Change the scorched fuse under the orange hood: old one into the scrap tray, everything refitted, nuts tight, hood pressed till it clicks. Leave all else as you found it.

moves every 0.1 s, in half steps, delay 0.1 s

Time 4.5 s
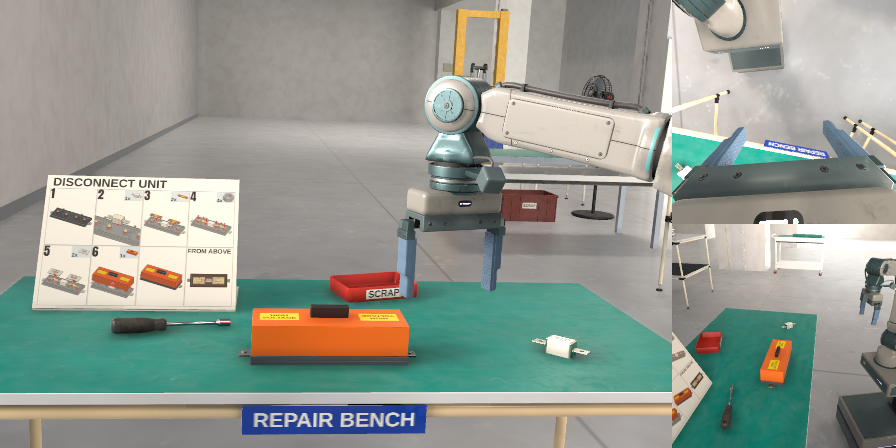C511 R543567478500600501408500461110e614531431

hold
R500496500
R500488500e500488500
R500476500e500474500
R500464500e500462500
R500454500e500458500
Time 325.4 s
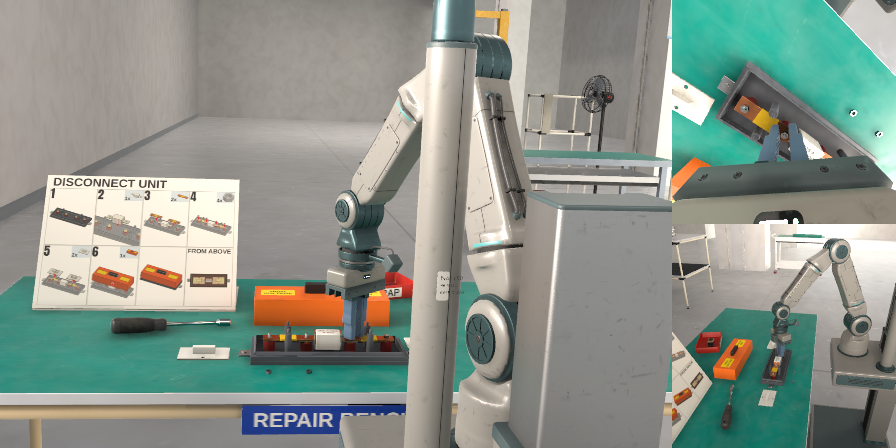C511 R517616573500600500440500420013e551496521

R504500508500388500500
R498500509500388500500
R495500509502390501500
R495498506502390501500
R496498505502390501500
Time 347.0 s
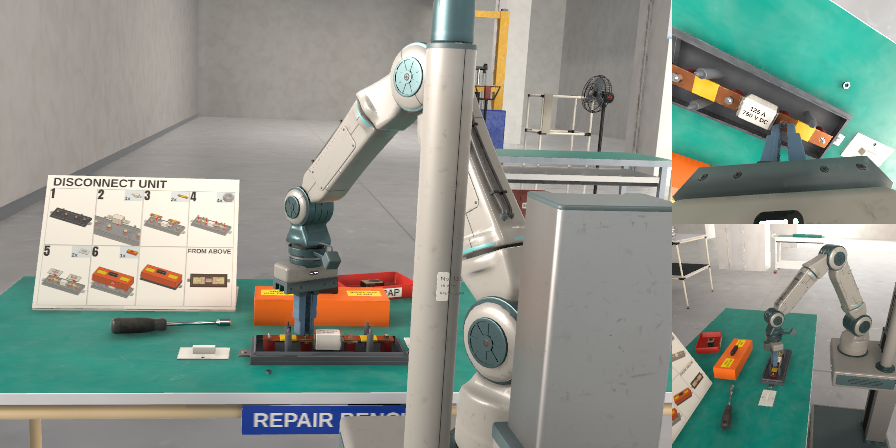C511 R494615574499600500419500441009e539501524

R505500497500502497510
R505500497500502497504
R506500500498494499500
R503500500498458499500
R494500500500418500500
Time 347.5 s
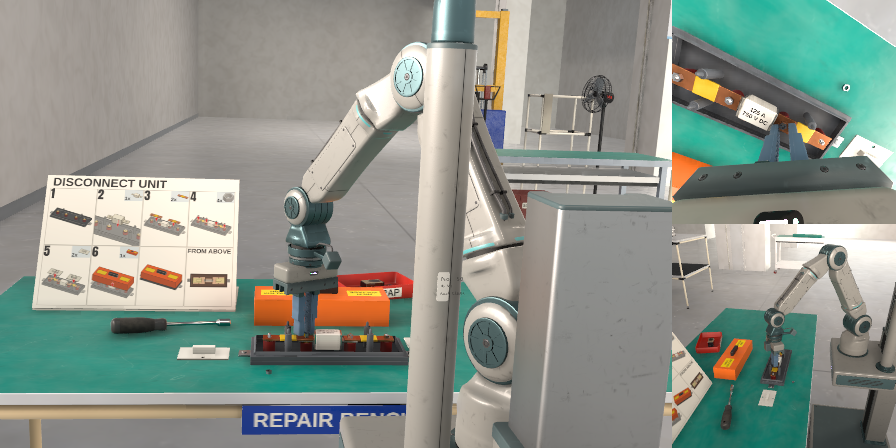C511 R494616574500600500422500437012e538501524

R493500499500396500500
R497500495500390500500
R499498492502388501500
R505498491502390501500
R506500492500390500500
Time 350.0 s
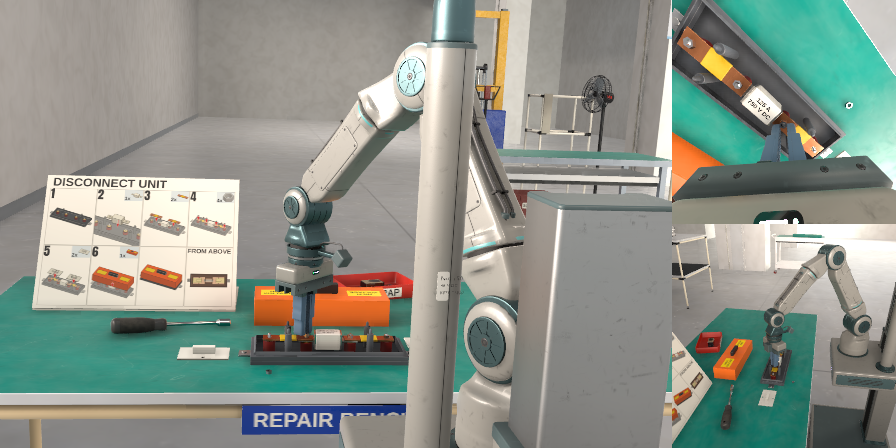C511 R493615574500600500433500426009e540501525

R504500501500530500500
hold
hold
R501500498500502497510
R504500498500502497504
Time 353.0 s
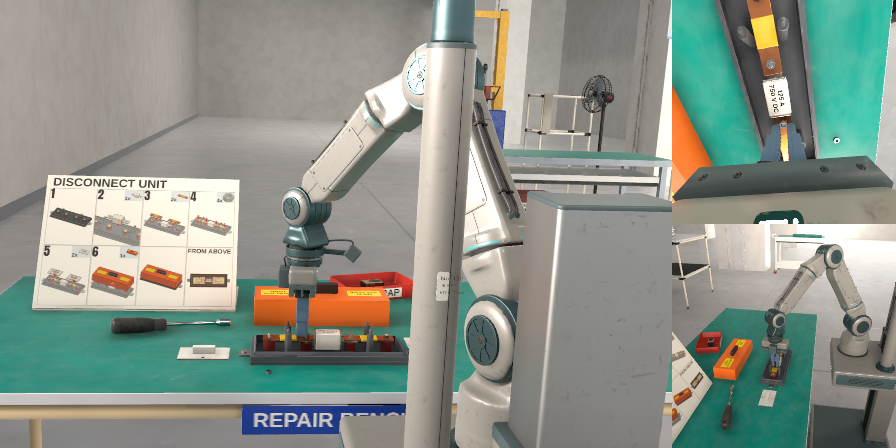C511 R493616573500600500489500401009e543501528

R508500506500618497500
R508500506498612499500
R506500502498574499500
hold
R503500500
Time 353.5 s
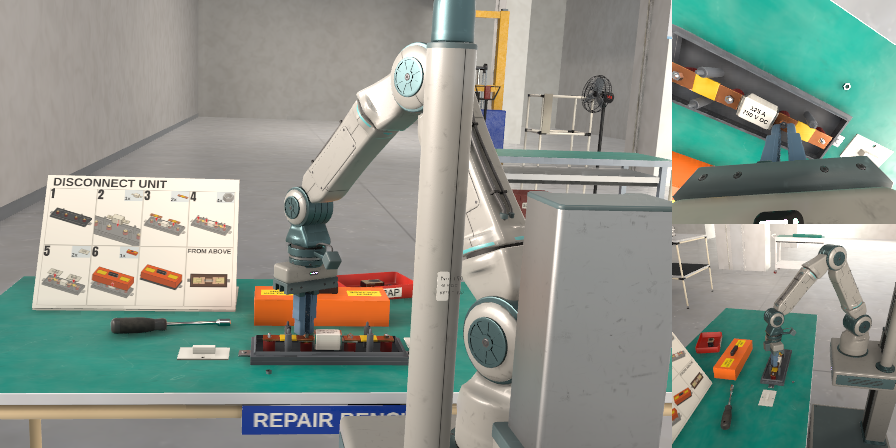C511 R494616574500600500419500441009e539501524

hold
R503500500500502500510
R503500500500502500504
R501500498500496500500
R502500501501458498500
R496500499501416498500
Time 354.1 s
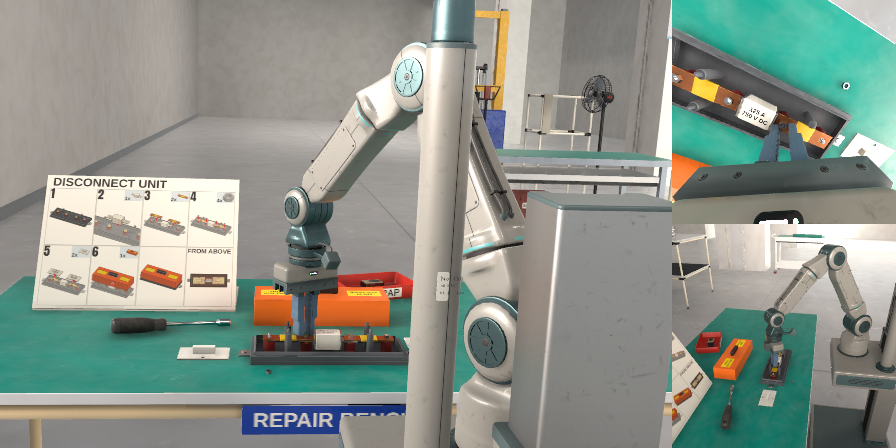C511 R494616574499600500420499440012e539501524

R494500498500394500500
R495500493500390500500e512502510
R499500492500390500500
R505500491500390500500
R508500494499388502500
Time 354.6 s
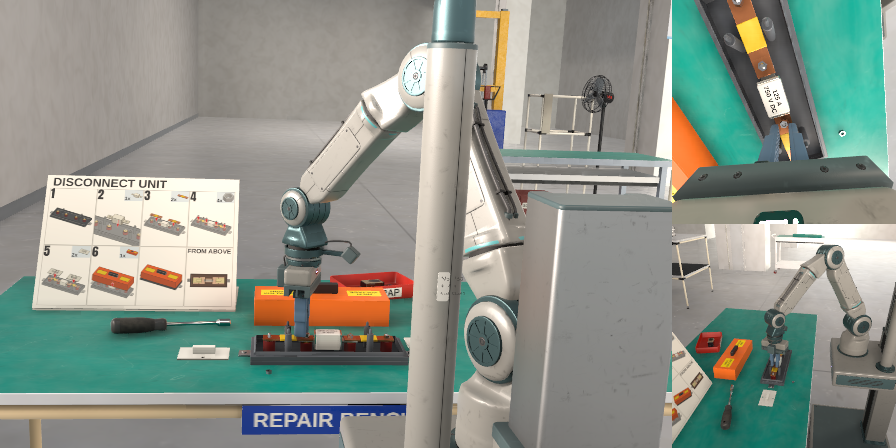C511 R493616573500600500495500400013e542501527

R507498495499388502500
R505498494502390501500
R504500495502396501500
R503500497500424500500
R506500502500458500487
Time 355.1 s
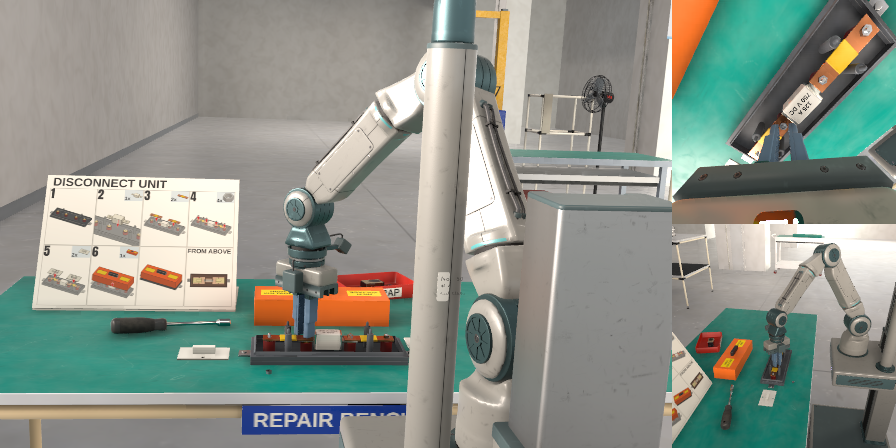C511 R494616571500600500581500441013e548501531

R506500502500482500500
hold
hold
R502500504500510500500
R500500506500550500500
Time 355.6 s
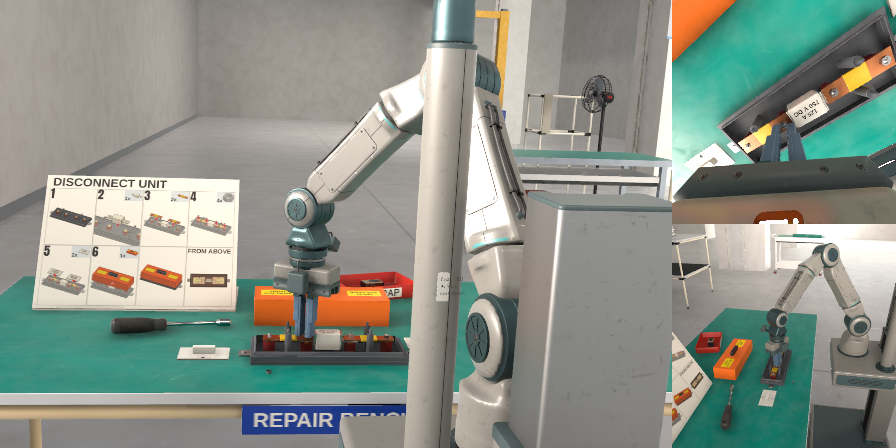C511 R494616571500600500591500459009e550502532

R498500506501592498500
R498500509500614497500
R499500510500618497500
R501500508501618498500
R502500510501618498500
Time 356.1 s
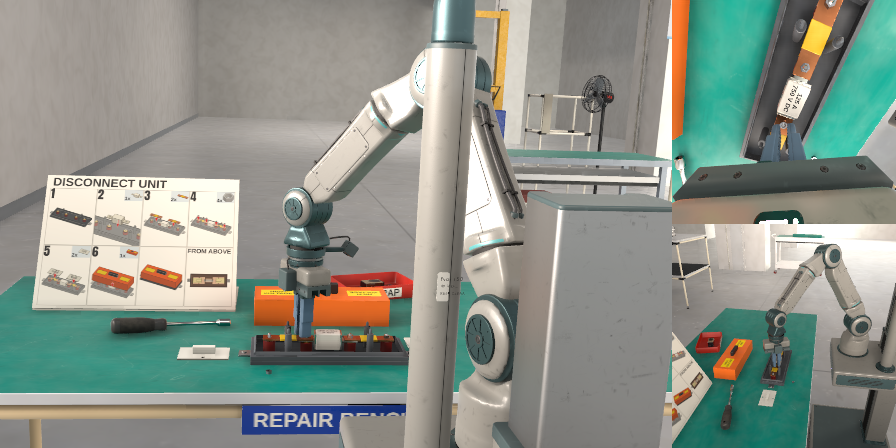C511 R493616572500600499540499409009e545501529

R504502508500620497500
R505502510500620497500
R506502508498620499500
R506500505500612500500
R505500504501572498500
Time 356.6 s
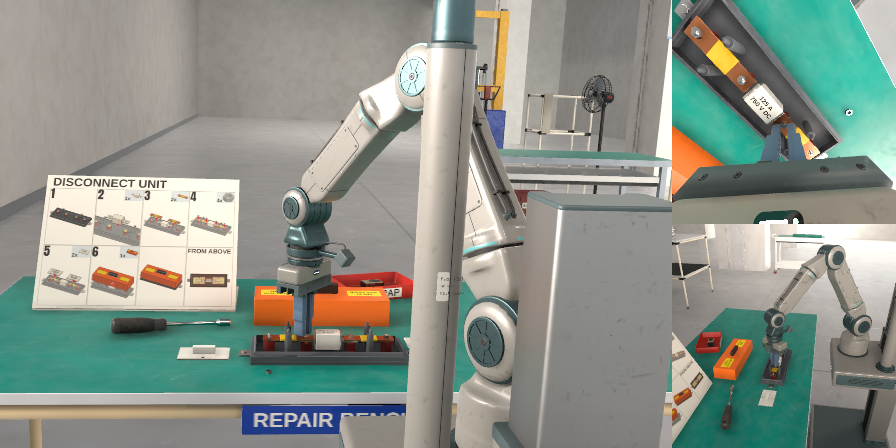C511 R493616574500600500441500419009e540501525

hold
R503500500500506500500
hold
hold
R503500500498500499510
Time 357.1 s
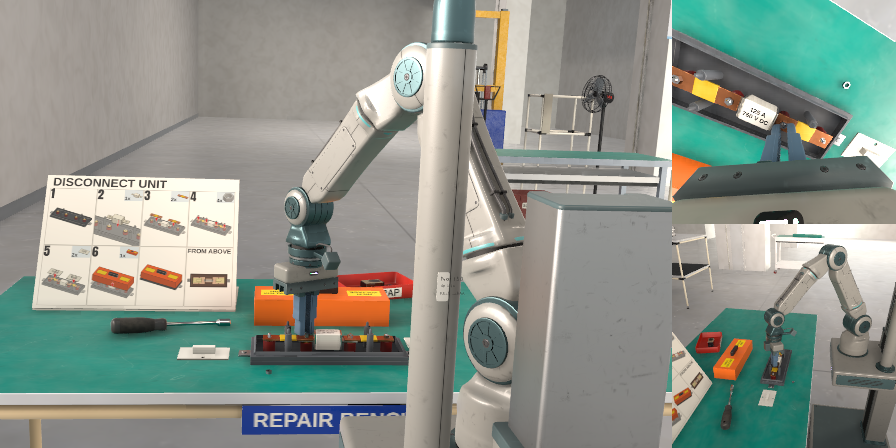C511 R494616574500600500419500442009e538501524

R503500500498500499504
R503500503501494498500
R497500500500456500500
R496500499500416500500
R495500496500394500500
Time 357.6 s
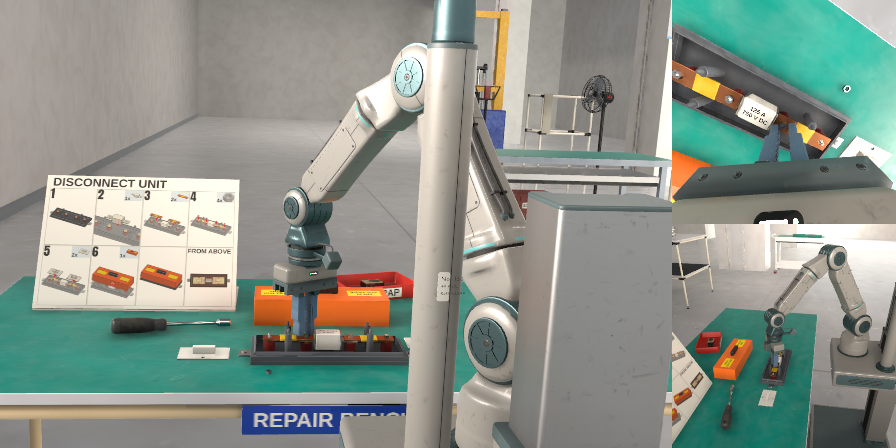C511 R494616574500600500426500432013e539501524

R495500493502390501500
R499500492500388500500
R504500493500388500500
R505500494499390502500e519498508
R505498494499390502500e521498510
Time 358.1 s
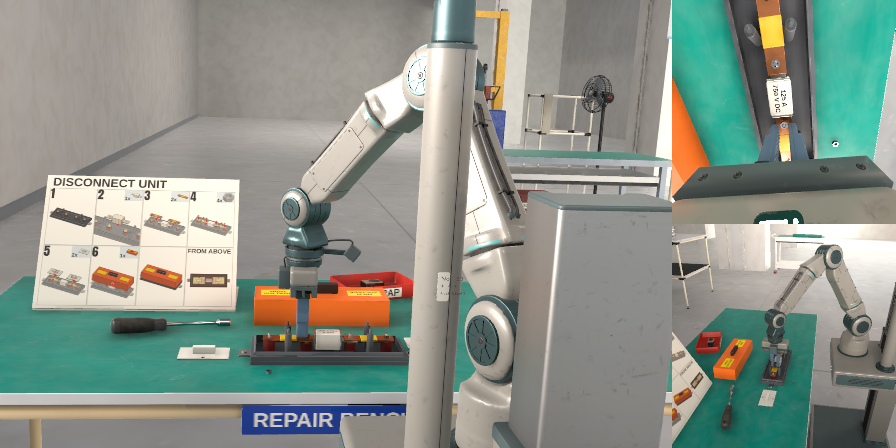C511 R493616573501600500516500401013e544501528

R505498494502390501500
R507500495502394501500
R505500497500424500500
R504500501500458500487
R505500504500482500500
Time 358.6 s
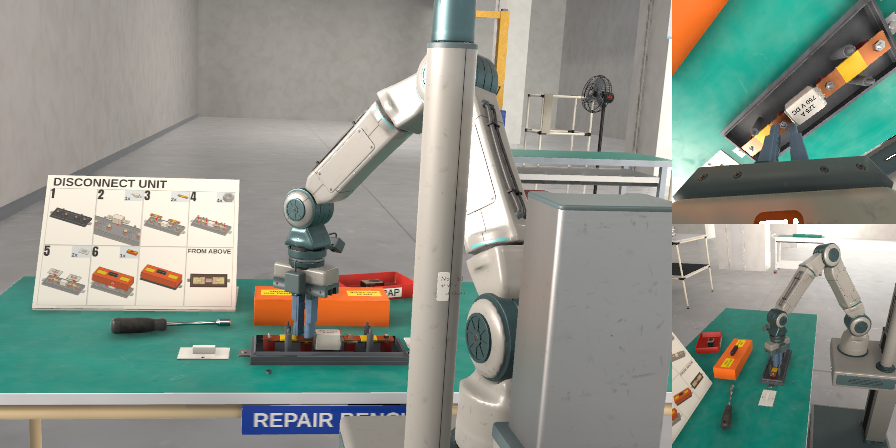C511 R494616571500600500588500452013e549501531

hold
hold
R502500504500510500500
R500500506501550498500
R499500507501592498500
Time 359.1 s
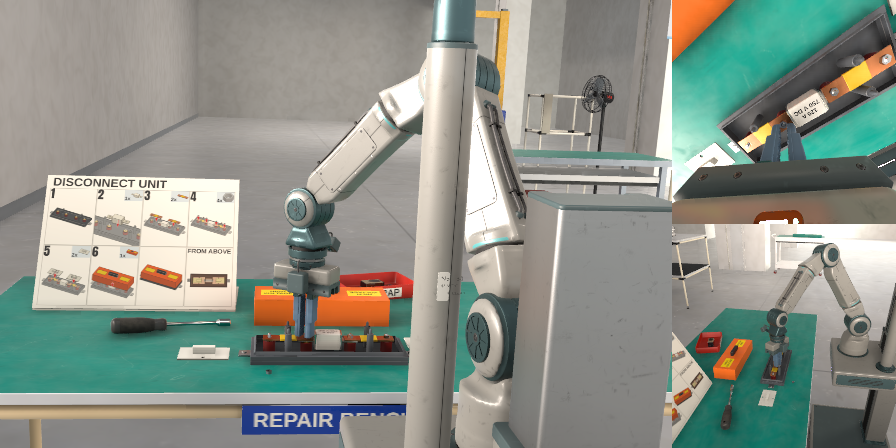C511 R494616571500600499591500458009e550501532

R499502510501614498500
R499502510500618497500
R502502510500618497500
R504502511500618497500
R505502510501620498500
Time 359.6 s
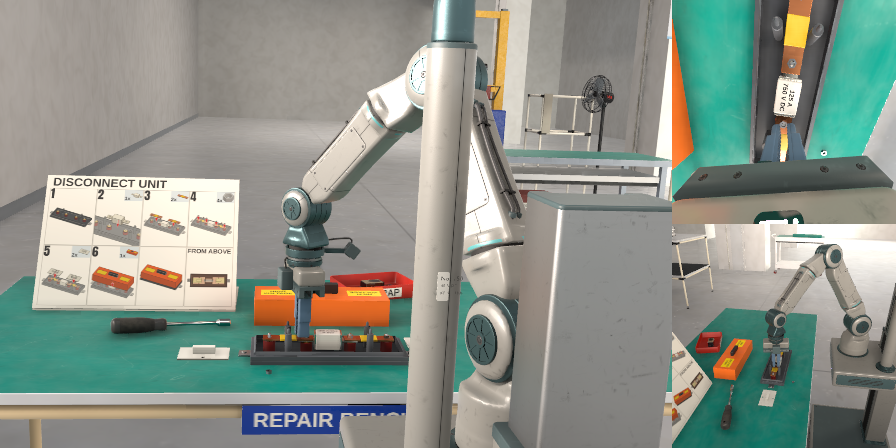C511 R493616572500600500521500402009e544501528

R506502508500620497500
R508502506498620499500
R509502505498612499500
R506502502501572498500
R504502501501530498500
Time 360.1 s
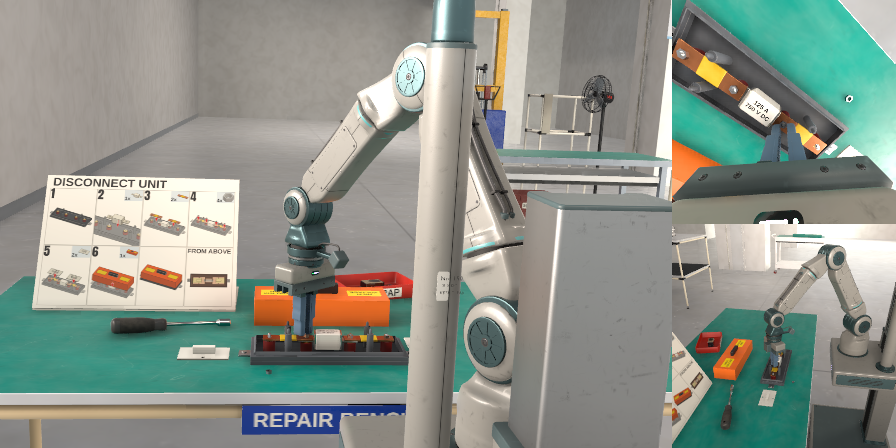C511 R494616574499600500427499432009e539501524

hold
hold
R501502498498502499510
R501502498498502499504
R501502498500494500500
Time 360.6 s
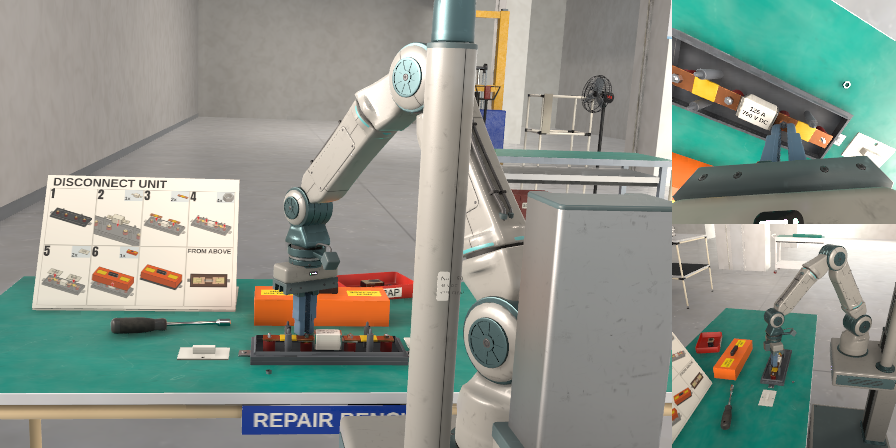C511 R494616574500600500419500442009e538501524

R498502499500456500500
R497502497500416500500
R495502496500394500500
R495500493499390502500
R499498492500390500500
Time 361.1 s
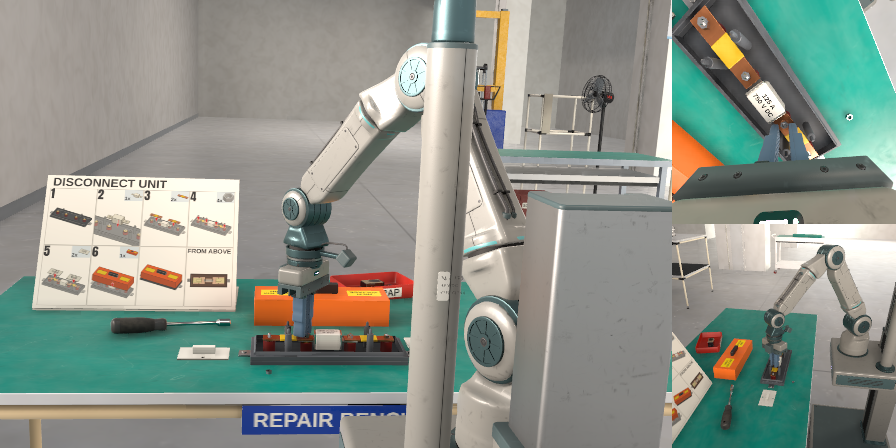C511 R493616574500600500466500406013e540501526

R504498493500390500500
R506500492500388500500
R507500495500388500500
R507500495502390501500
R505498494499396502500e519500511
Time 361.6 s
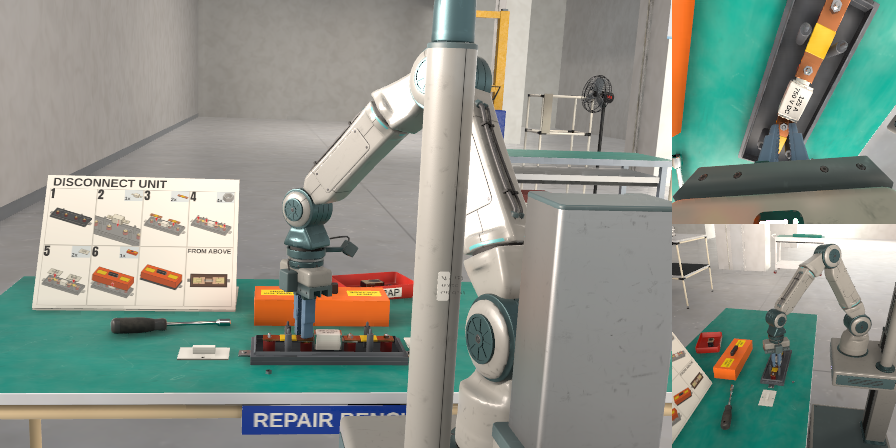C511 R494616572501600500561500421013e546501530

R504500495499424502500
R504500501500458500487
R505500504500482500500
hold
hold
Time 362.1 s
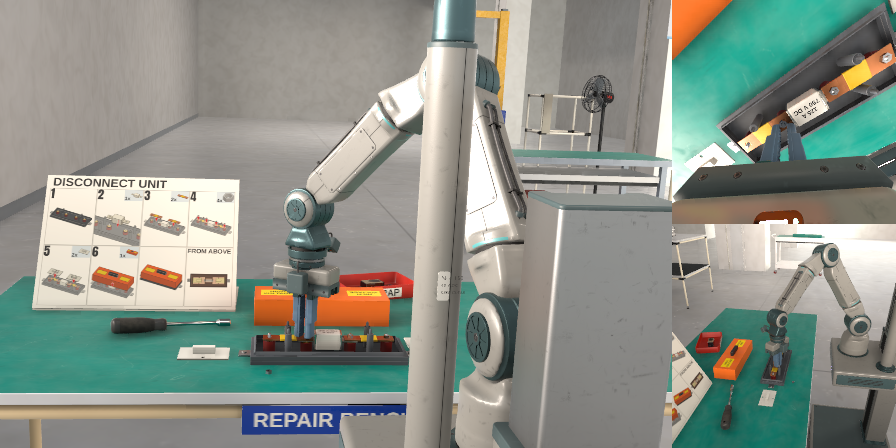C511 R494616570500600499591500459009e549501532

R502500507503510500500
R501500508501548498500
R499500510501592498500
R499500510501614498500
R501500511501618498500
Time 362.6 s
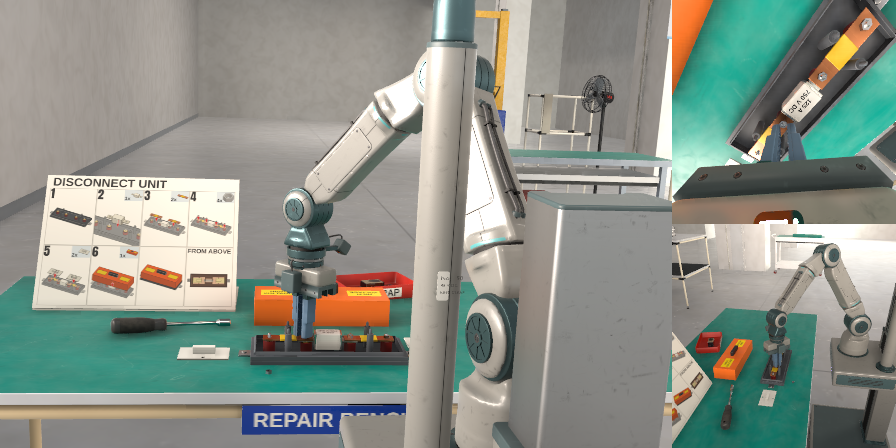C511 R493616571499600499567500426009e548501531

R504500511500620497500
R504500511500620497500
R507500511500620497500
R508500509500618497500
R509500508500618497500
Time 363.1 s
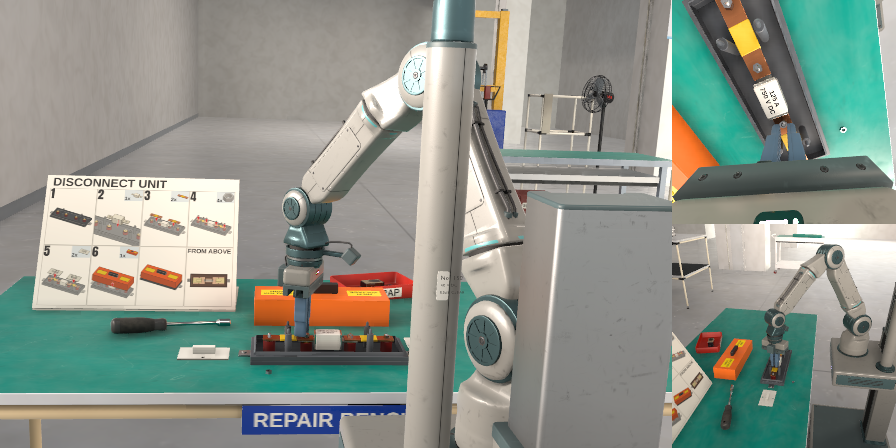C511 R493616573499600500469500405009e542501527

R509500505500612497500
R507500504500574497500
R506500500
hold
hold
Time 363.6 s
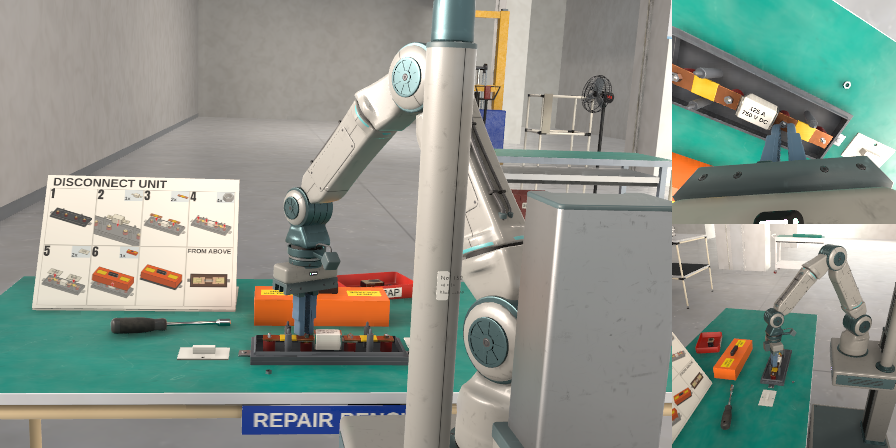C511 R494616574500600500419500441009e538501524

R503500497498502499510
R503500497498502499504
R503500500500478500500
R500500500500436500500
R496500499500404500500
R495500496500392500500
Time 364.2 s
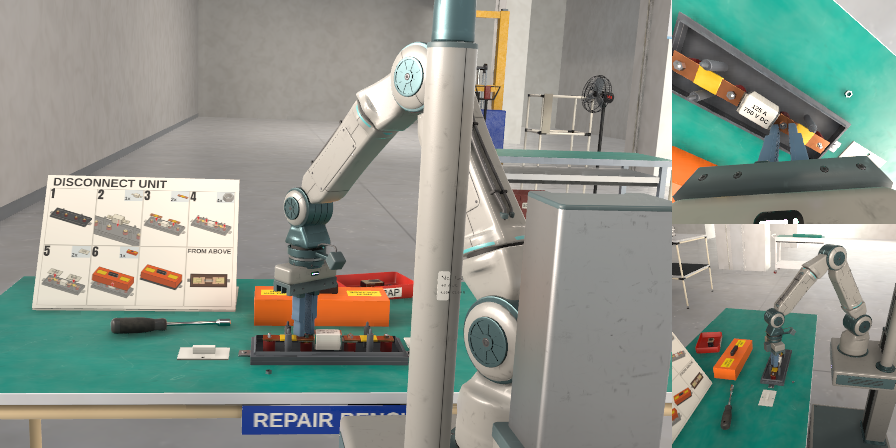C511 R494616574500600500433500426013e539501525

R496500492500390500500
R502500491502390501500
R504500493502390501500
R505498494500388500500
R505498494500388500500
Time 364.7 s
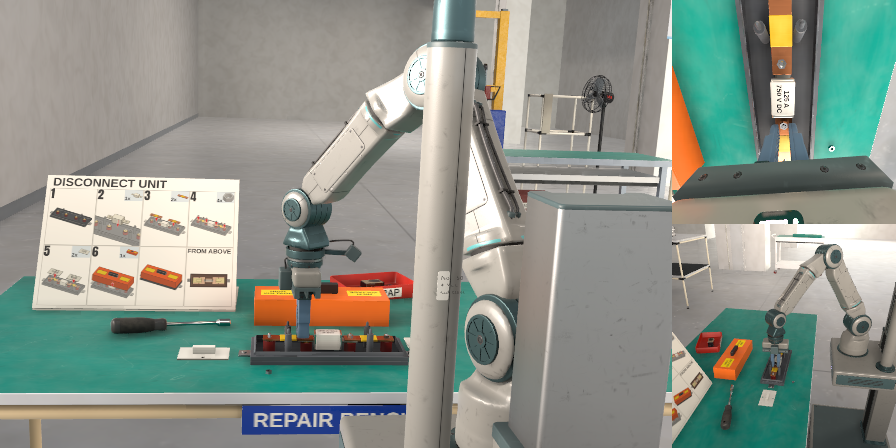C511 R493616572500600500525500403013e544501529

R507500495499390502500
R505500497499410502500
R504500498500442500500
R506500502500472500487
R506500502500490500500
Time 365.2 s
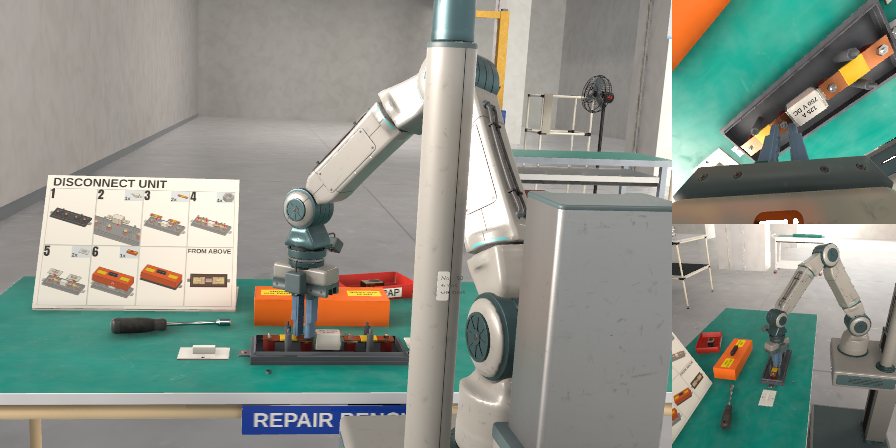C511 R494616571500600500589500454013e550502532

hold
hold
R502500504501526498500
R499500507501570498500
R498502509501606498500
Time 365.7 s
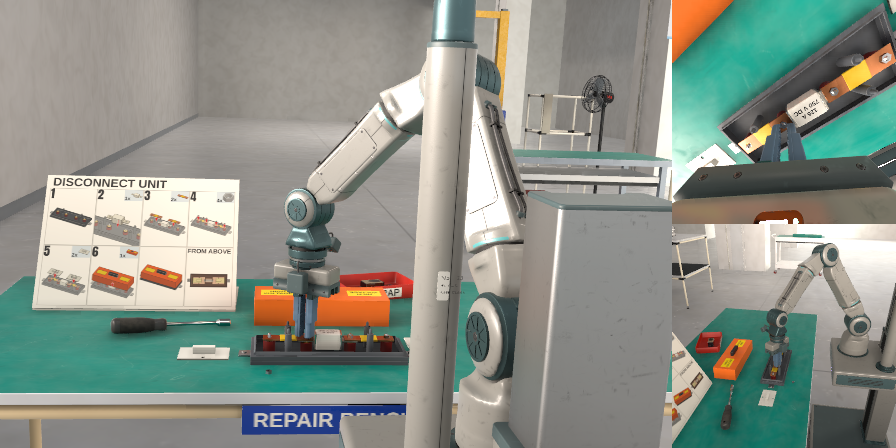C511 R494616571500600500589500454009e550502532

R499502510501618498500
R499502510500618497500
R502502510500618497500
R502502510501620498500
R505502510501620498500
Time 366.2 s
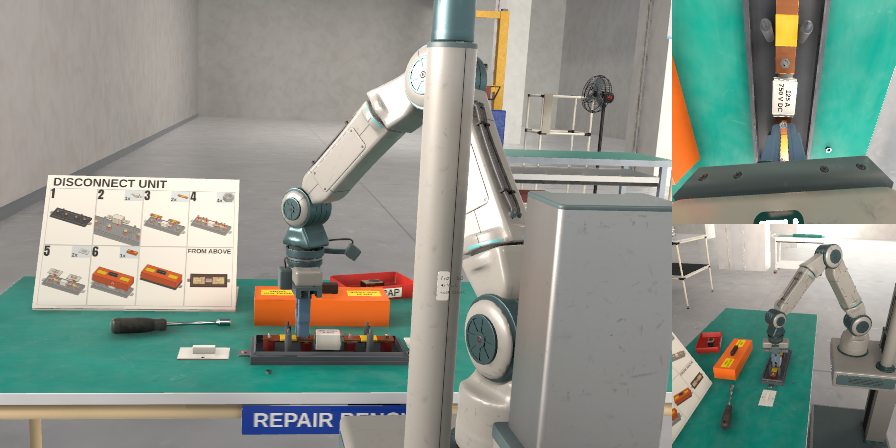C511 R493616572500600500511500401009e544501528

R506502508500620500500
R508502506498620499500
R506502505500594497500
R506502502500550497500
hold
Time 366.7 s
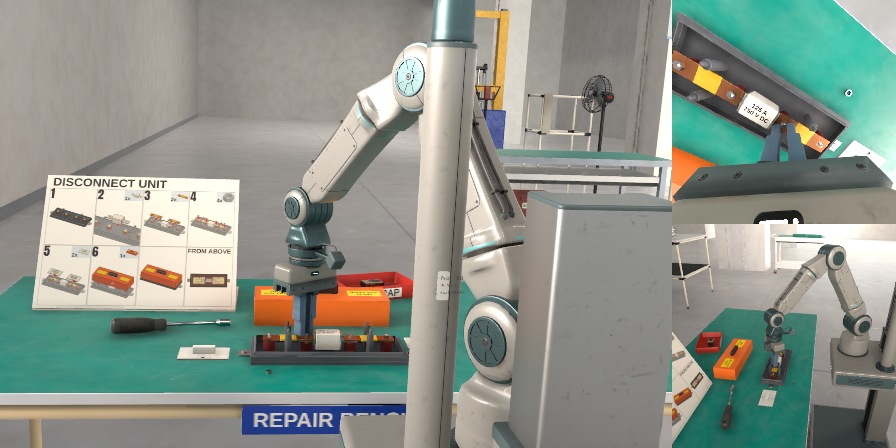C511 R494616574500600500423500437009e539501525

hold
R503500500500500500510
R503500500500500500504
R502500501500494500500
R499500502500458500500
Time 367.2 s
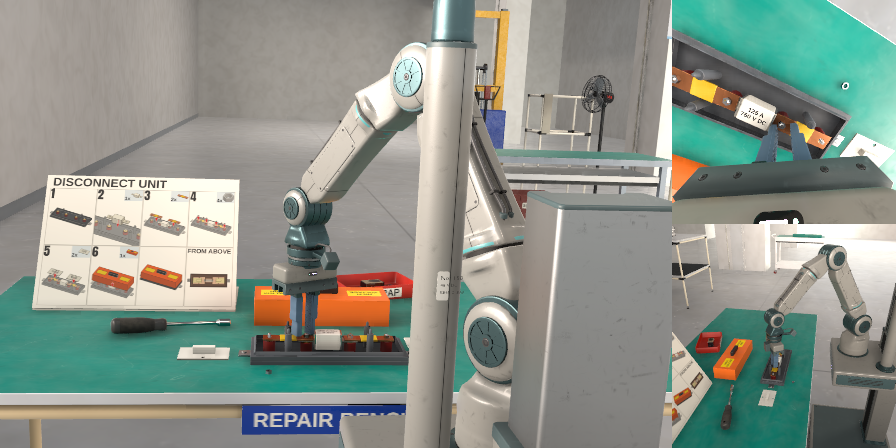C511 R494616574500600500419500441012e538501524

R496500499500416500500e506502508
R495500496500394500500
R495500493502390501500
R499500492502390501500
R504500493500390500500
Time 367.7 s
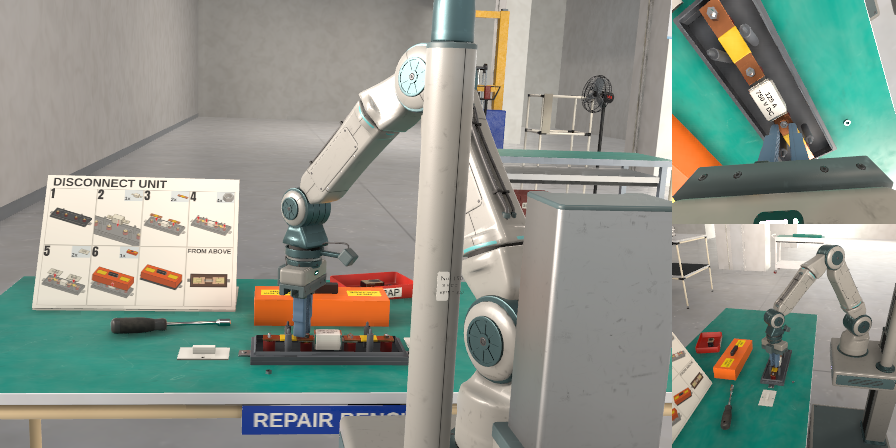C511 R493616573500600500475500403013e541501527

R506500492500388500500
R505500494500388500500
R507498495502390501500
R505498497499396502500
R505500497499424502500
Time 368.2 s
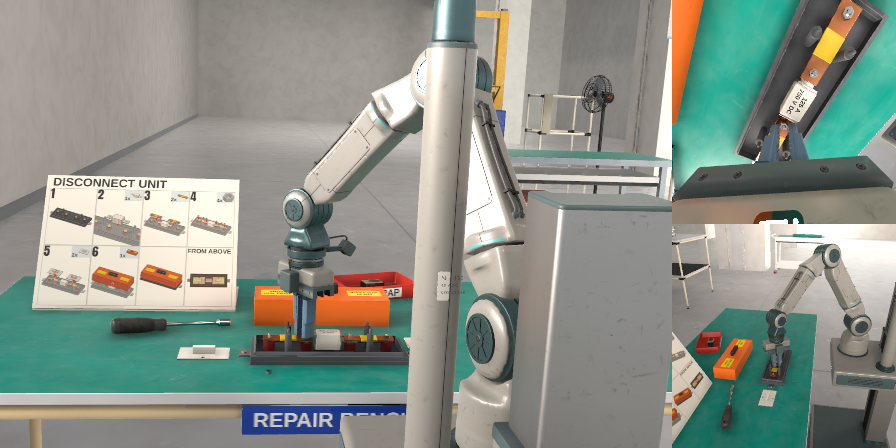C511 R494616572500600500569500427013e547501530

R504500501500458500487
R506500502501482498500
hold
hold
R502500504500510500500
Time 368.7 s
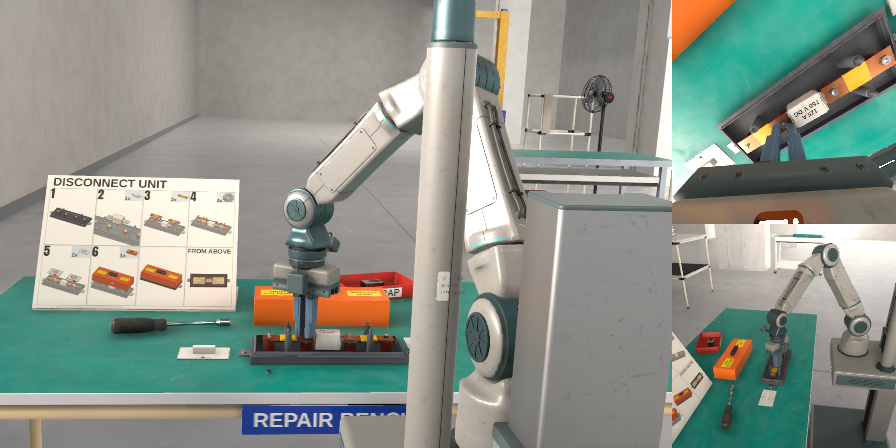C511 R494616571500600500591500459009e550502532

R500500506500548500500
R499502507501590498500
R498502509501614498500
R499502510501620498500
R501502508500620497500
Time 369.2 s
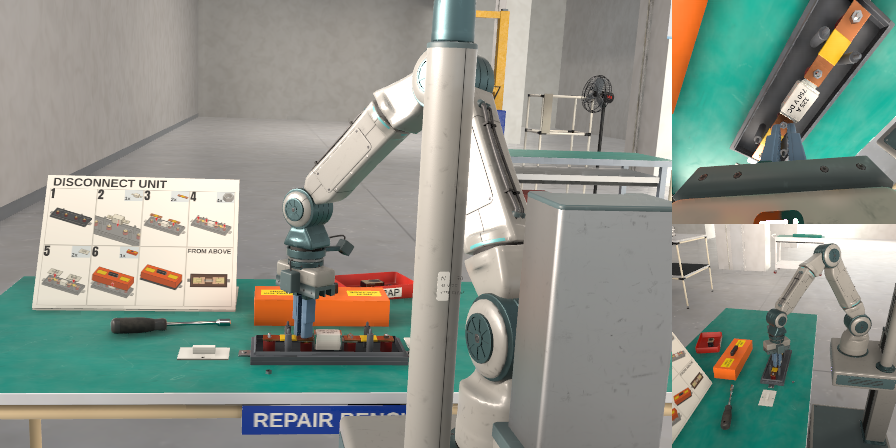C511 R493616571500600500559500419009e547501530

R502502510500620497500
R505502510498620499500
R505502510500618500500
R506502508500618497500
R508502506500612497500
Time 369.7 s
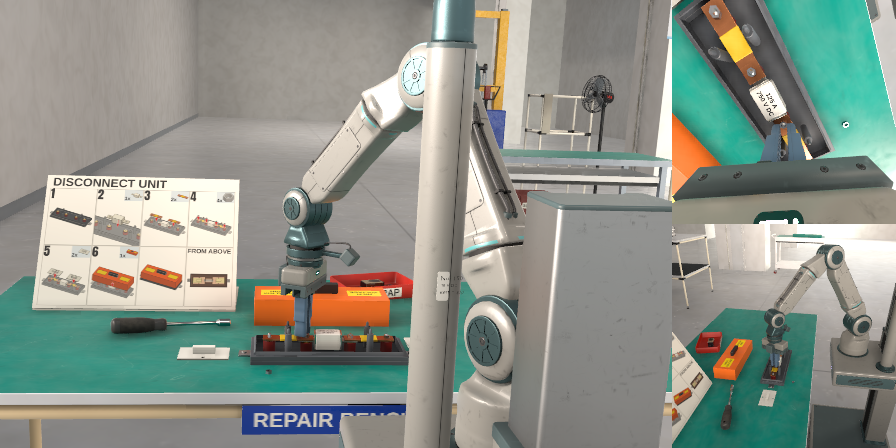C511 R493616573499600500459499409009e541501526

R506502502501574498500
hold
R503502500
R503502500498502499500
hold
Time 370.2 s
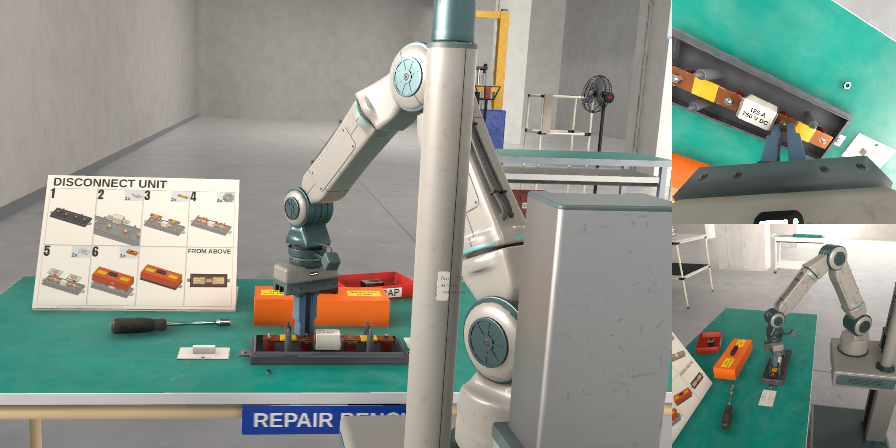C511 R494616574500600501419500441009e538501524

hold
R503502500500502500510
R503502500500502500504
R501502498500494500500
R499500502500456500500
